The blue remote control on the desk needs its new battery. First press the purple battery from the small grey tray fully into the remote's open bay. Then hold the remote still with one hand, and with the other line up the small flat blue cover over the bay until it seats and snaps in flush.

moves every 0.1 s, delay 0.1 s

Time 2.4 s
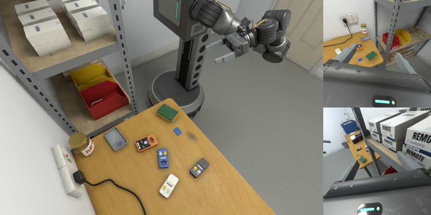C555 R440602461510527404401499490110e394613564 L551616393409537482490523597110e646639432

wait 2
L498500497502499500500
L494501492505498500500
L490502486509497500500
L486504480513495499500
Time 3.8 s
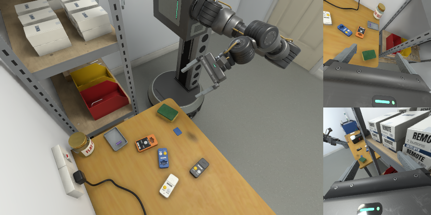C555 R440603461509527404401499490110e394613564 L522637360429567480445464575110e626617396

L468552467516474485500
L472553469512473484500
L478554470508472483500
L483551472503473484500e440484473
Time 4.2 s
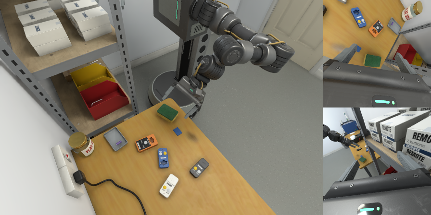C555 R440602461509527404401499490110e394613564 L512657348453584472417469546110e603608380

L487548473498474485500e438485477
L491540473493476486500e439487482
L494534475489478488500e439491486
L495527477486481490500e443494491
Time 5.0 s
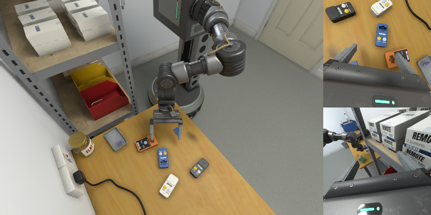C555 R440602461510527404401499490110e394613564 L505681327504574432400500494110e557602371

L494501489488495499500e471501502
L494500492490497499500e477503502
L496499494493498500500e485500502
L498499497e494500501
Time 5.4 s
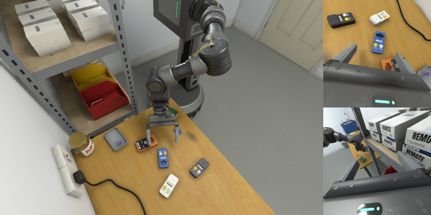C555 R440602461510527404401499490110e394613564 L503681324508565424400500490110e548602372

L500499499499500500500e498500500
hold
hold
hold
L499502498500500500489
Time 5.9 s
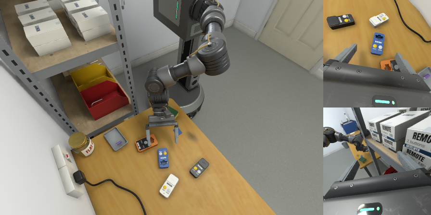C555 R440602461510527404401499490110e394613564 L503681323508564424401500490110e547602372

L500504495500500500477
L500506494
L500506494500501500477
L500505495
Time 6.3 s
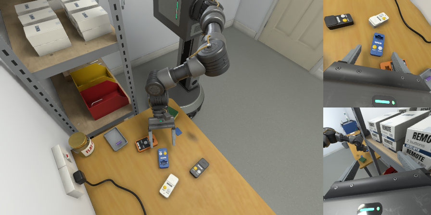C555 R440602461510527404401499490110e394613564 L503684321507564424400500491076e547603372

L500505495500500500489
L500506494
L500506494500500500493
L500507495500501500500
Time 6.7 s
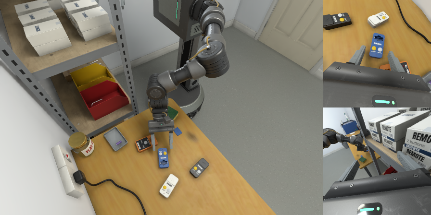C555 R440602461510527404401499490110e394613564 L502686318507564424400500491058e547605372

L500509496e503508500
L500510498e502512498
L500510499e502512498
L501507500e501505500
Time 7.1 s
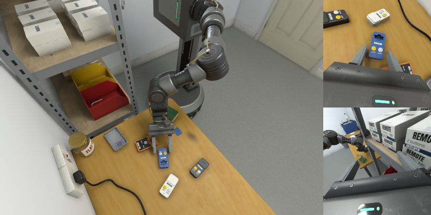C555 R440602461510527404401499490110e394613564 L502690317507564424400500491058e548609371

Le500501499
hold
L500500501500500500460
L500500500500500500460
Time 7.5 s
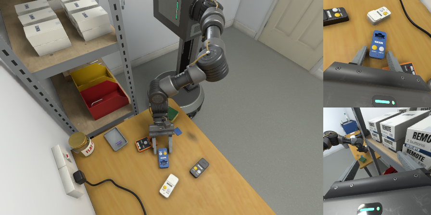C555 R440602461510527404401499490110e394613564 L503691317507564424400500491058e548609371

L500500500500500500460
hold
L500500500500500500460
L500500500500500500490
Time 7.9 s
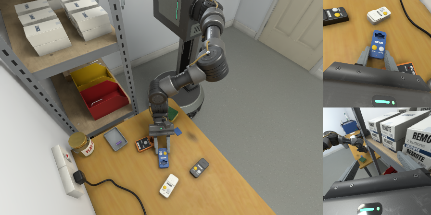C555 R440602461510527404401499490110e394613564 L503691317507564424400500491041e548609371

L500500500500500500490
L500500500500500500490
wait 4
L500495500500502500500
L500492499500505500500
L500494498500509500500e523499497
L501497497500513500500e535504497
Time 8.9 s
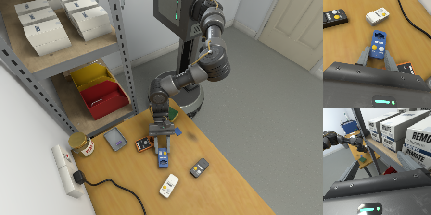C555 R440602461510527404401499490110e394613564 L502689317502564423400501498041e553608371

L501498496500517501500
L501499495500519501500
L501499496500519501500e545505503
L501499497500520500500e543507504
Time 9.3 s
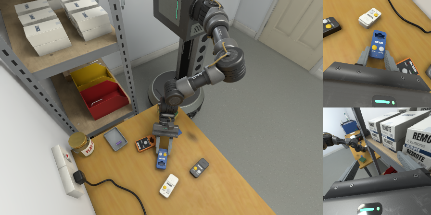C555 R440602461510527404401499490110e394613564 L503689315485565425402500521041e571610371

L501498497499520500500
L501498496499520501500
L501498497500520501500e532507507
L501499497500520501500
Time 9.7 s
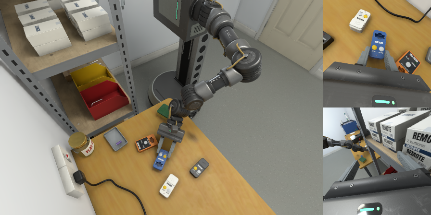C555 R440602461510527404401499490110e394613564 L503689314464565433412501548041e585612374

L502499497500520501500
L502499498500520500500
L502500498499519500500
L502500498499518501500
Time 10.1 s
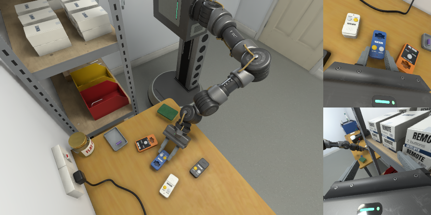C555 R440602461510527404401499490110e394613564 L504689313444564448432500573041e592614376

L502500499500517500500
L502500499500513500500
L501504499500508500500
L500508500500504500500
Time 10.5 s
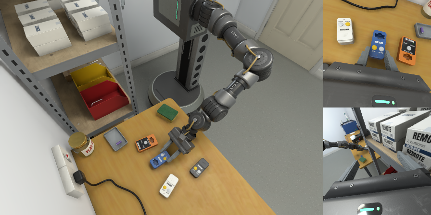C555 R440602461510527404401499490110e394613564 L505689312435564459447500585041e593614376

L499506501
hold
hold
hold
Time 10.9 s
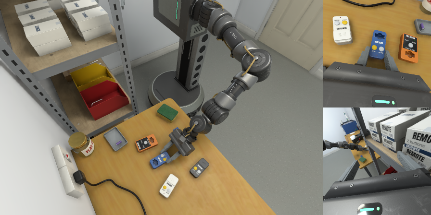C555 R440602461510527404401499490110e394613564 L505691312434564461449500586041e592615376

L500500500500500500516
hold
hold
hold
hold
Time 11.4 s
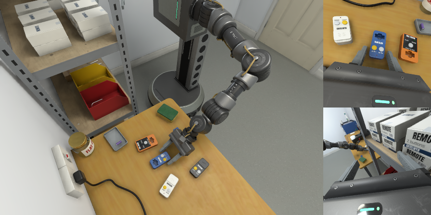C555 R440602461510527404401499490110e394613564 L505691312434564461449500586057e592615376

hold
L500495500
L500487500
L497477502500500500496
L491469505
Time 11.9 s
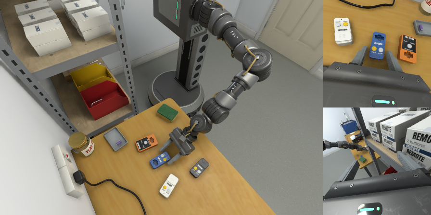C555 R440602461510527404401499490110e394613564 L504686312434564461449500586057e594614376

L479470511500498500483
L464476519500497500500
L455485525501496500491e475491493
L451491526501496500500e466490490
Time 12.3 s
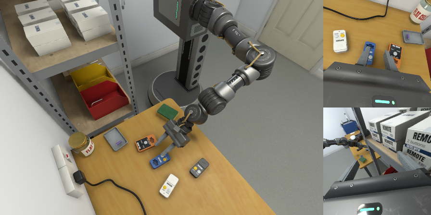C555 R440602461510527404401499490110e394613564 L491676320436564458446500584031e589610375

L452497526500496500500
L453505526500496500500
L457511525500497500500
L463513521500497500500
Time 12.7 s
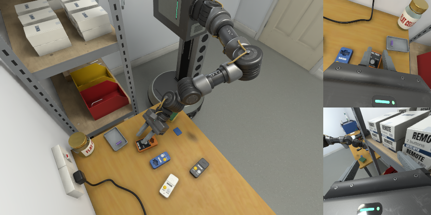C555 R440602461510527404401499490110e394613564 L473676329438564455441500581031e572609371

L472510516500497500497
L480507511
L488504507
L496501502500500500497
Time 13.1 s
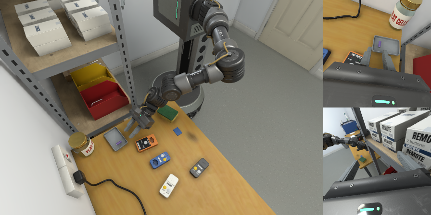C555 R440602461510527404401499490110e394613564 L462680335440564453439500579028e562610371

hold
L501500500
hold
hold
